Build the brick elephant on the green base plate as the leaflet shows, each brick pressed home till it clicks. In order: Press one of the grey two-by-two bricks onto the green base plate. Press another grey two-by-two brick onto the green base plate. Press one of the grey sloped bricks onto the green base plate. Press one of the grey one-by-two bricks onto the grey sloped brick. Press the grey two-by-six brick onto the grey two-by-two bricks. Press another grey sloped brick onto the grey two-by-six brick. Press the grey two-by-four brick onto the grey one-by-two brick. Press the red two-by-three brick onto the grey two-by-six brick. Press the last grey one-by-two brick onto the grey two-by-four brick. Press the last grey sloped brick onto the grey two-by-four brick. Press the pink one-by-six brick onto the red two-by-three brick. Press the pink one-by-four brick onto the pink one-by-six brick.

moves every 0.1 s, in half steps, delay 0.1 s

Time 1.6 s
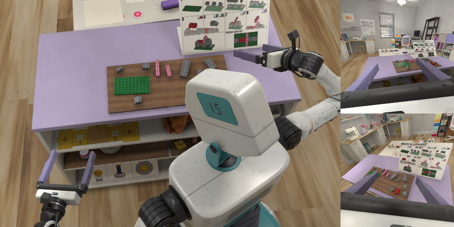C558 R564759479446551567584529546128e652782437 L414780385512509599598484489128e452827294

L502500501 B516501562
B514501555
R501500498 B511500547
B509500538
R503498500 B507500528
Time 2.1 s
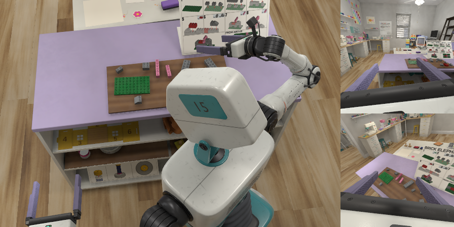C558 R530759487432551553571529564128e621782468 L405780361489509599598484512128e464827280

L499500502 B504500518
R503500500 L500500503
hold
hold
R500500500
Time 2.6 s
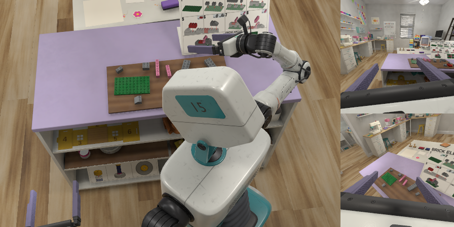C558 R526759487430551550569529566128e617782471 L405780358486509599598484515128e465827278

hold
hold
R510516503500498497460
R523536506498498493460
R537560511495498486460
R547580514494496482500
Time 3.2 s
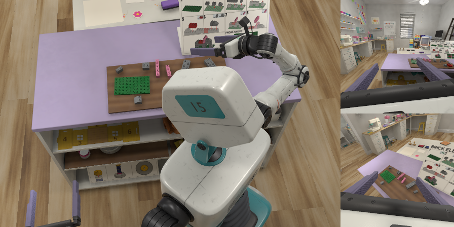C558 R529764488432554549569527567128e617787470 L405780358486509599598484515128e465827278

R550592517492494478460e510570452
R549596518491494475460e529548437
R548596517491496475462e544526428
R546596516491498475500e541516431
R545596517490500474500e526514447
